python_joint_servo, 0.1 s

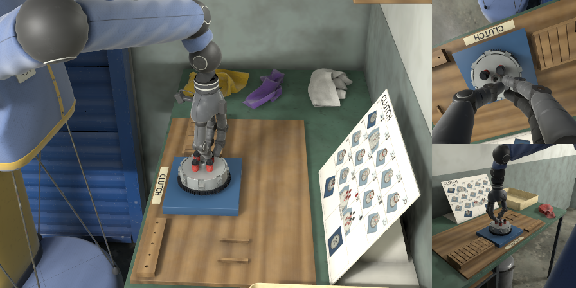R joints 121 28 -116 117 -69 20 97, 668 -83 925, 0 0 -100, 20 98 0, 0, tips 0 -10 176, 15 6 177, -15 10 177. Torso joints 554. Base. Camera 1049 -1318 1805, -23 80 -56, 96 26 -3
arm.servo_j([2.116, 0.486, -2.018, 2.034, -1.204, 0.342, 1.700])
arm.gripper.move(0.000)
arm.move_thumb(0.000, -0.010, 0.176)
arm.move_index(0.015, 0.006, 0.177)
arm.move_middle(-0.015, 0.010, 0.177)
torso.move(0.554)
base.move(0.000, 0.000, 0.000)

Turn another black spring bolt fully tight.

arm.servo_j([2.100, 0.491, -1.997, 2.034, -1.223, 0.336, 2.005])
arm.move_thumb(0.000, -0.001, 0.172)
arm.move_index(0.015, 0.001, 0.174)
arm.move_middle(-0.015, 0.003, 0.174)
torso.move(0.552)
